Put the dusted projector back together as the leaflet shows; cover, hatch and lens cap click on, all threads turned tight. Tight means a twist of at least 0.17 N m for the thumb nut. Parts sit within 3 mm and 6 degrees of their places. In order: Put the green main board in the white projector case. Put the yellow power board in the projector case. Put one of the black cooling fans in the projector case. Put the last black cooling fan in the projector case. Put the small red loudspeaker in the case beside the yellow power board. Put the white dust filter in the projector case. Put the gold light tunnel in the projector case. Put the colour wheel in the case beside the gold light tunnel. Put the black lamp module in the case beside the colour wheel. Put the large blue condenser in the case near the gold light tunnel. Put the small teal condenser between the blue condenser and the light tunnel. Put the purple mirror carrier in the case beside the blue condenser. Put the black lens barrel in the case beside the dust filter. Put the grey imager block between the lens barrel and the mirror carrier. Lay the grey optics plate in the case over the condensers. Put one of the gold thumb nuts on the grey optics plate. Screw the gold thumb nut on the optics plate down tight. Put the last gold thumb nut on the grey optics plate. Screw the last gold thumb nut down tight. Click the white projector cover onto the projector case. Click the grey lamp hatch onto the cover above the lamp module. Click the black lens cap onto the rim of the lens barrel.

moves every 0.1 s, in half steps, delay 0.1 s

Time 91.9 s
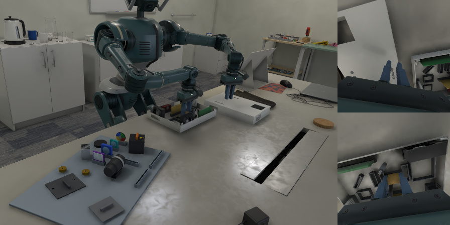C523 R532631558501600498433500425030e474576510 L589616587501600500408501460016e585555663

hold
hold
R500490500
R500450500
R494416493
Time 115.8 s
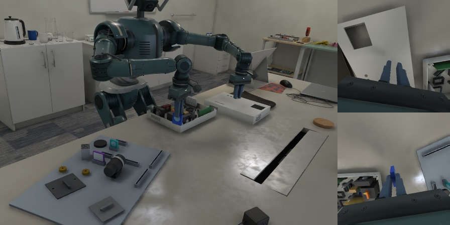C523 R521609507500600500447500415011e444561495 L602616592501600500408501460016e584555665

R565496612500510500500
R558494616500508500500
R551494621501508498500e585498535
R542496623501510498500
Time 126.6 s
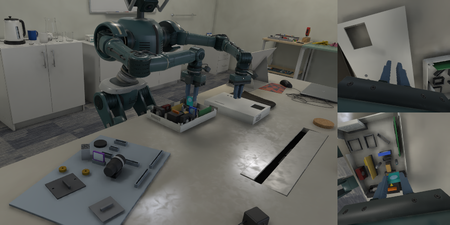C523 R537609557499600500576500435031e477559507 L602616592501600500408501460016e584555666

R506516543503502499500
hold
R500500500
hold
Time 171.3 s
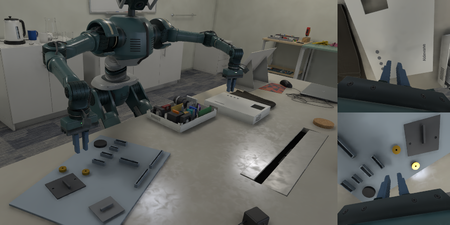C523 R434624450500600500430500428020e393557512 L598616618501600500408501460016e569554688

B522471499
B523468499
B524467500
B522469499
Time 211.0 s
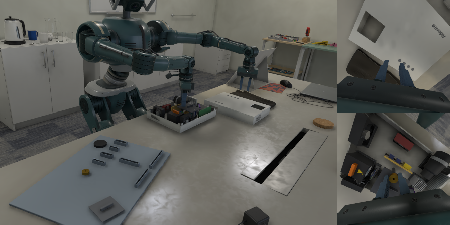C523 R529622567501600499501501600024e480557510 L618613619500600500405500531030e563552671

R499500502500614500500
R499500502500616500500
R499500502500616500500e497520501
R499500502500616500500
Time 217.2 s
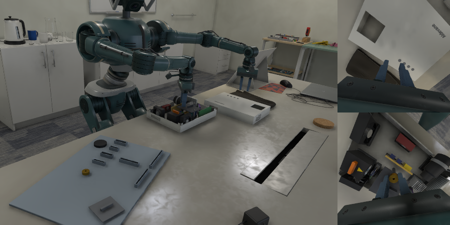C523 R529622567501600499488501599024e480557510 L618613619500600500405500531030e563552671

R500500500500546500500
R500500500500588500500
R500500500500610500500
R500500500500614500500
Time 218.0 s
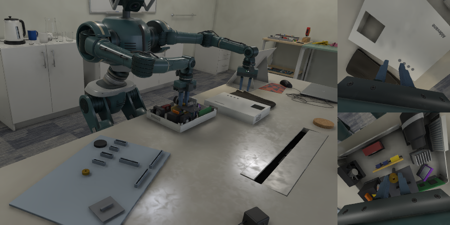C523 R529622567501600499585500552024e480560510 L618613619500600500405500531030e563552671

R502500501500616500500
R502500501500614500500
R502500501498614499500
R502500501498616499500
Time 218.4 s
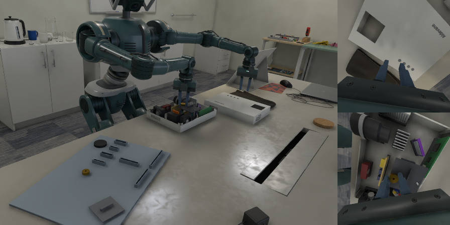C523 R528622567500600499596499472024e480562510 L618613619500600500405500531030e563552671

R502500501501618498500e498520504
R502500501501616498500
R502500501501614498500
R502500501499614497500
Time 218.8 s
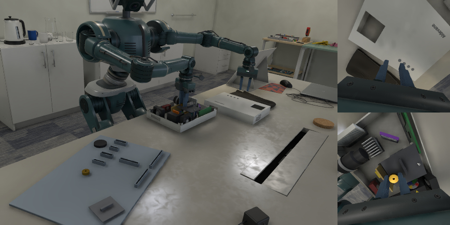C523 R528622567500600499544499410024e479565511 L618613619500600500405500531030e563552671

R502500501498616499500
R502500501500616500500
R502500501500616500500
R502500501500616500500
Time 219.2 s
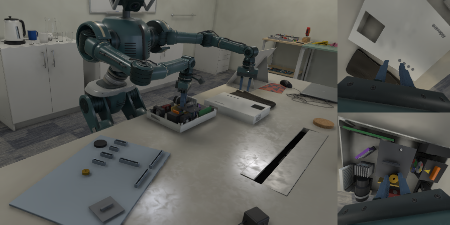C523 R528622567500600499464499407024e479568511 L618613619500600500405500531030e563552671

R502500501501616498500e495526506
R503500499499608497500
R501500498500570500500
R501500498500528500500
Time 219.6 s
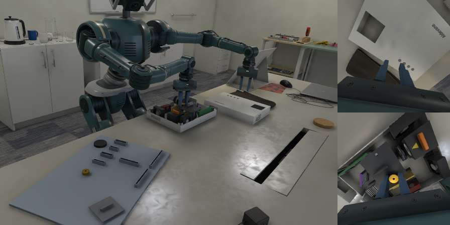C523 R528622568500600499407500462024e478573512 L618613619500600500405500531030e563552671

hold
hold
R501500498500500500510
R501500498500500500508
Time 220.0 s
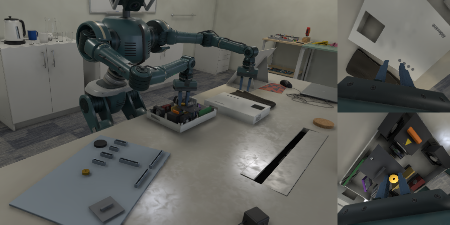C523 R528622568500600499403500474024e477574512 L618613619500600500405500531030e563552671

hold
hold
R499500502500492500500
R499500502500454500500
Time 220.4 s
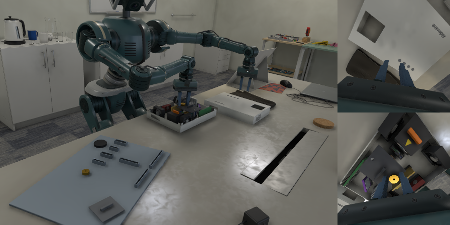C523 R529622567500600499403500474032e477574512 L618613619500600500405500531030e563552671

R499500502500412500500
R500500500500388500500
R500500500500384500500
R500500500500384500500
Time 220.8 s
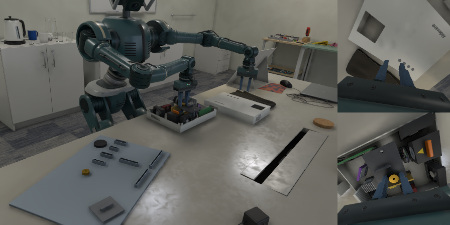C523 R528622567500600499429499429032e478571512 L618613619500600500405500531030e563552671

R500500500500384500500
R500500500500386500500
R500500500500384500500
R500500500500384500500
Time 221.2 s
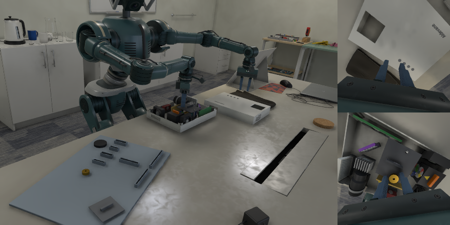C523 R528622567501600499504499400032e479567511 L618613619500600500405500531030e563552671

R500500500500384500500
R500500500500384500500
R500500500500384500500
R500500500500384500500
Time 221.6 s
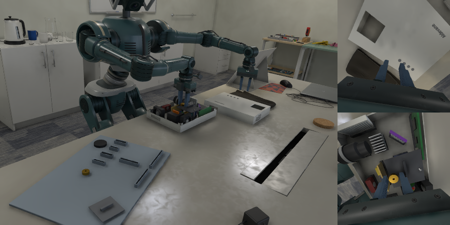C523 R529622567501600499577498436032e479563510 L618613619500600500405500531030e563552671

R502498501500384500500
R500500500499384502500
R500500500499384502500
R500500500500384500500
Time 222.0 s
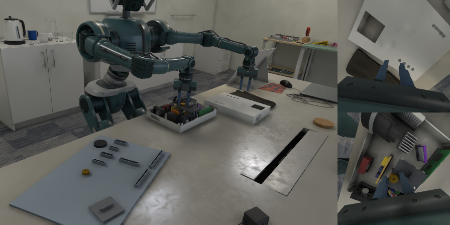C523 R529622567501600499599499513032e480560510 L618613619500600500405500531030e563552671

R500500500500384500500
R500500500500384500500
R500500500500386500500
R500500500500384500500
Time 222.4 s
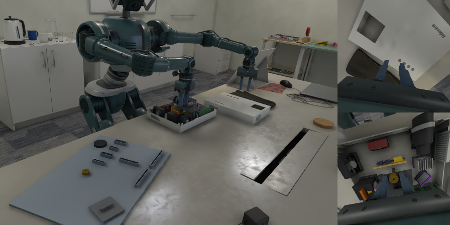C523 R529622567501600499557500582032e480558510 L618613619500600500405500531030e563552671

R500500500500392500500
R500500500499430502500
R500500500499474502500
R500500500500496500500
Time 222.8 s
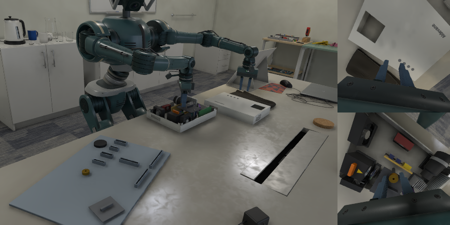C523 R529622567501600499490501599032e480556510 L618613619500600500405500531030e563552671

R500500500500500500492
hold
hold
R499500502500500500492
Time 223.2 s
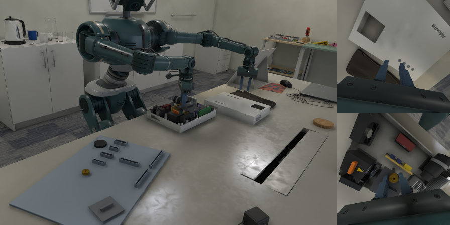C523 R529622567501600499488501599025e480556510 L618613619500600500405500531030e563552671

hold
hold
R499500502500508500500
R499500502500546500500
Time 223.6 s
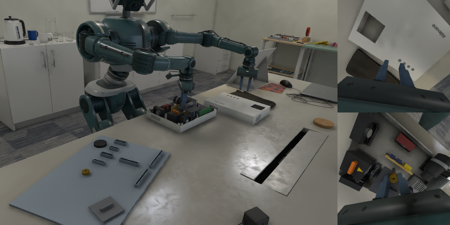C523 R529622567501600499488501599024e481556510 L618613619500600500405500531030e563552671

R499500502500588500500
R499500502501610498500
R499500502501618498500e496518498
R499500502500618500500
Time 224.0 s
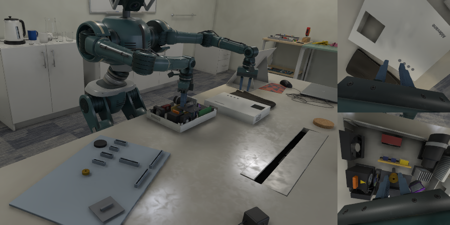C523 R529622567501600499538501593024e480557510 L618613619500600500405500531030e563552671

R499500502502618501500
R499500502500616500500
R499500502501618498500
R501500503501616498500
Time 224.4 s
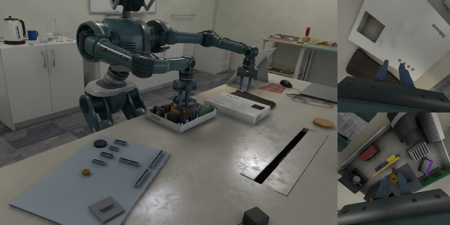C523 R529622567501600498594500534024e480560510 L618613619500600500405500531030e563552671

R501500503503618499500
R501500503503616499500
R502500501500618500500
R502500501500618500500
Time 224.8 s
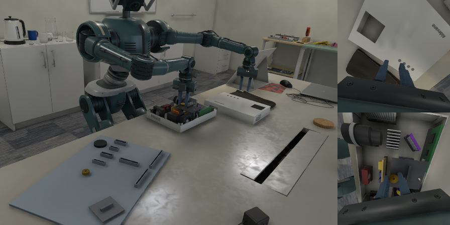C523 R528622567501600499589499454024e479563510 L618613619500600500405500531030e563552671

R500500500500616500500
R500500500501614498500
R500500500501612498500
R500500500500482500500
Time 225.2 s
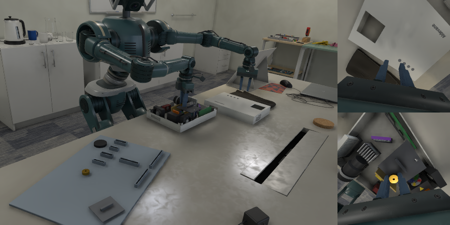C523 R529622567501600499526499403022e479565511 L618613619500600500405500531030e563552671

hold
hold
hold
R500500500500498500492
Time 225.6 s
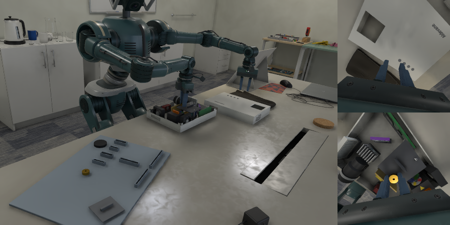C523 R529622567501600499533499406022e479565511 L618613619500600500405500531030e563552671

R500500500500502500490
R500500500500516500500
R500500500500530500500
R500500500500536500500
R500500500500532500500
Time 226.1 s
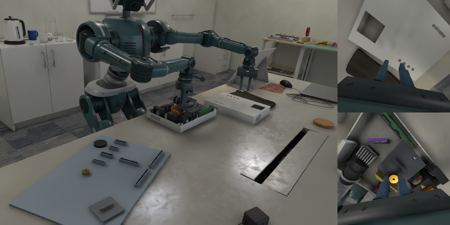C523 R529622567501600499524499403022e479565511 L618613619500600500405500531030e563552671

R500500500500520500500
hold
hold
R500500500500504500511
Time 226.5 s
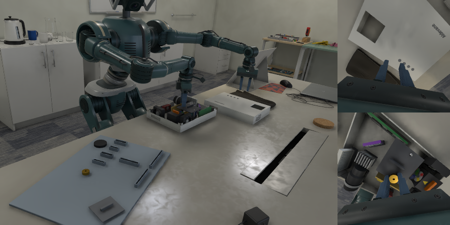C523 R529622567501600499511499401022e479566511 L618613619500600500405500531030e563552671

hold
hold
R500500500500500500500
R500494500
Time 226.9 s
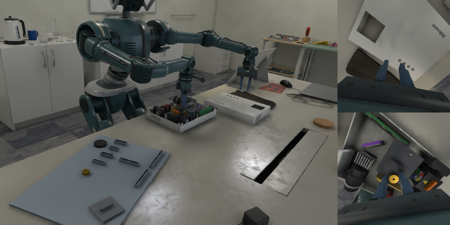C523 R529622567501600499509499400033e479566511 L618613619500600500405500531030e563552671

R500466500
R500440491
R503454446500502500500
R506488399500506500505
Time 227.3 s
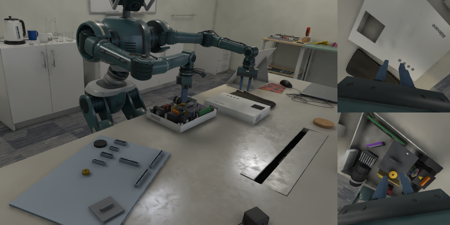C523 R529614566501600499509499400033e479562510 L618613619500600500405500531030e563552671

R505506372500508500500
R500508368500508500500
R493504369500506500500
R486504370500506500500
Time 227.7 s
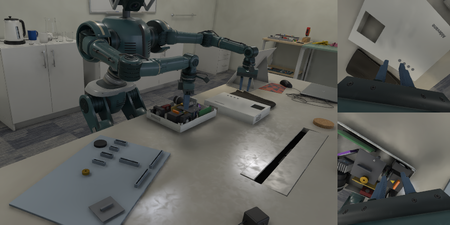C523 R529614540501600499504499400038e469561498 L618613619500600500405500531030e563552671

R474506371500506500500
R466510376500508500496
R458510377500508500500
R454510377499506502500
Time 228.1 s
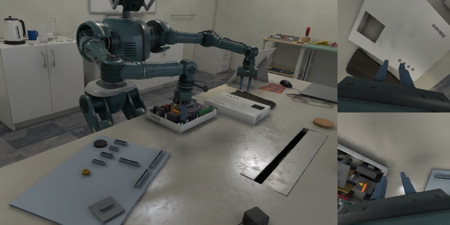C523 R524616513501600500499500400034e455560488 L618613619500600500405500531030e563552671

R447510382499506502500
R437512384500508500500
R430512390500508500500
R425510392500506500500
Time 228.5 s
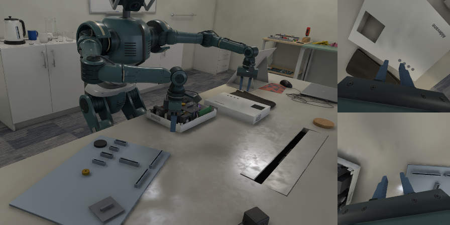C523 R512618488500600500494500400034e439560481 L618613619500600500405500531030e563552671

R421510399500506500500
R415510403500506500500
R408510408500506500500
R402510412498508499500
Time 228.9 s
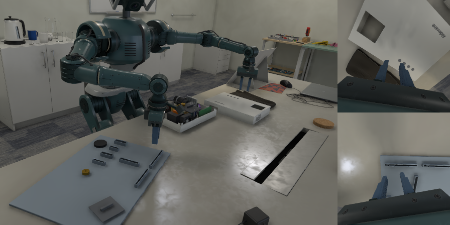C523 R495620467500600500490500401034e423560478 L618613619500600500405500531030e563552671

R397510418498508499500
R392510423499506502500
R390510433499506502500
R384512437500508500500
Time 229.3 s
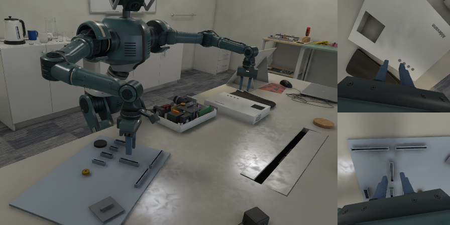C523 R474622450500600500485500401034e406559479 L618613619500600500405500531030e563552671

R382510445500508500500
R382508449500506500504
R399508461500504500500
R420506473500504500500
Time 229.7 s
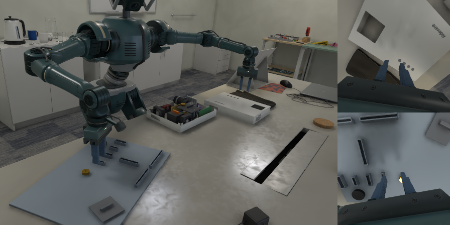C523 R449624438500600500480500402038e391557482 L618613619500600500405500531030e563552671

R456504486
R485502495
hold
hold
R500528500499500502500
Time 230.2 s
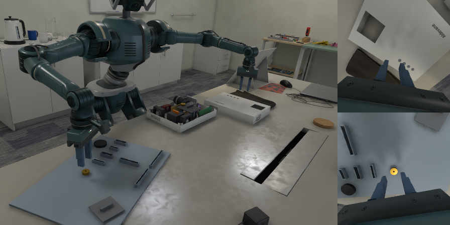C523 R441625435500600500479500402038e385556485 L618613619500600500405500531030e563552671

R503552499497500501500
R503558499
R501542498
R500522500
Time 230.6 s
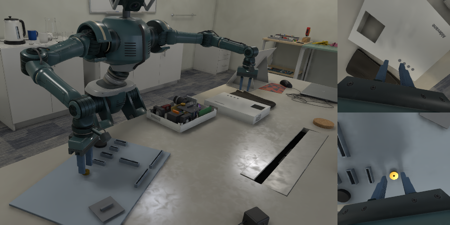C523 R441633435500600499479499402038e387558484 L618613619500600500405500531030e563552671

hold
R500500500
R498500499500500500496
hold
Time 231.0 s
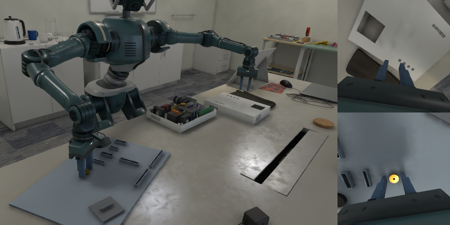C523 R441636435500600499479499402038e388559484 L618613619500600500405500531030e563552671

R500500500500500500496
hold
R500500500500500500496
hold
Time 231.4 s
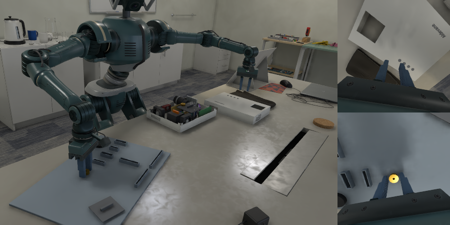C523 R441636435500600499479499402032e388559484 L618613619500600500405500531030e563552671

R500500500500500500496
hold
R500500500500500500496
hold
R500500500500500500496
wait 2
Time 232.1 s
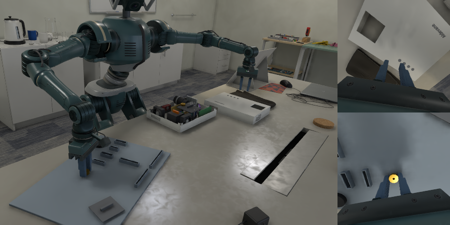C523 R441636435500600499479499402024e388559484 L618613619500600500405500531030e563552671

R500464500
R508436502500496500500
R551446513500472500500e520486490
R597478528500446500500
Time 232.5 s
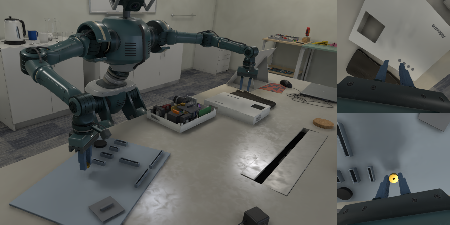C523 R443628436500600498481498402024e386557484 L618613619500600500405500531030e563552671

R622494537500432500500
R622496542500430500500
R619494547500430500500
R617490553501430498500
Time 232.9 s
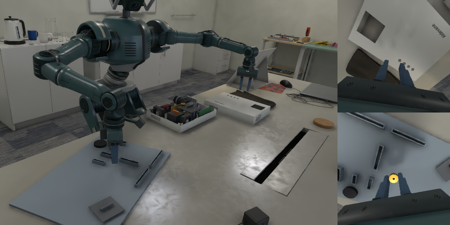C523 R467626444500600499530499404024e399558480 L618613619500600500405500531030e563552671

R612488559501430498500
R608488566501430498500
R605490573500430500500
R603490577500430500500e585498502
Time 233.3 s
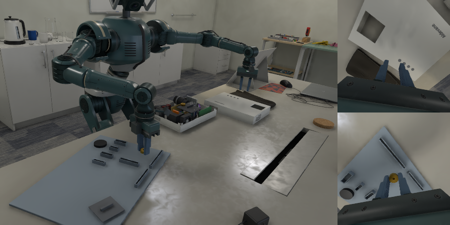C523 R490624457501600499572499431024e416560478 L618613619500600500405500531030e563552671

R598488583500432500500e581494507
R593488590501432498500
R585490593501432498500
R582490598500430500500
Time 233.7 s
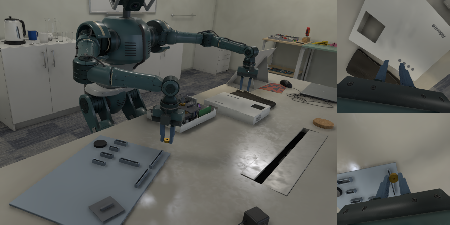C523 R510622475501600500597499474024e433560480 L618613619500600500405500531030e563552671

R576490602500430500500
R572488606500430500500
R562488608500432500500
R559488614501432498500
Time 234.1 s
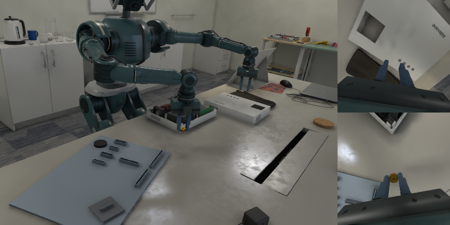C523 R526619497500600500597500525024e449560485 L618613619500600500405500531030e563552671

R553490618501432498500
R548490620500430500500
R538488622500430500500
R532488621500432500500
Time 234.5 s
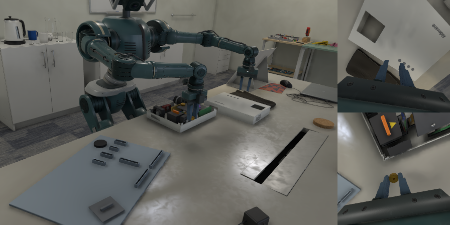C523 R536617522500600500573500569024e464559494 L618613619500600500405500531030e563552671

R526488623500432500500
R522490618500436500500
R513494577503458499500
hold
